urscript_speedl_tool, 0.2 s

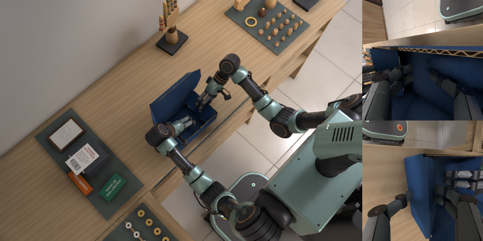R 86 1355 610, -41 83 -38, -60 -56 -57, 42, tips 0 -29 145, 12 30 146, -12 30 146. L 17 1374 520, 49 76 43, -60 65 -47, 29, tips 0 21 142, 12 -25 146, -12 -25 147. Base. Camera 1402, -1 93 37, 100 1 0

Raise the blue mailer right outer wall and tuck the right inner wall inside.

speedl(in_tool([0.000, -0.005, 0.002, 0.00, 0.00, 0.00]), a=5) # right
rq_move(206) # right
set_thumb([0.000, 0.011, -0.002]) # right
set_index([0.000, -0.006, -0.001]) # right
set_middle([0.000, -0.007, -0.002]) # right
speedl(in_tool([0.000, 0.000, 0.000, 0.00, 0.00, 0.00]), a=5) # left
rq_move(115) # left
set_thumb([0.000, 0.000, 0.000]) # left
set_index([0.000, 0.000, 0.000]) # left
set_middle([0.000, 0.000, 0.000]) # left
set_base([0.000, 0.000, 0.00])
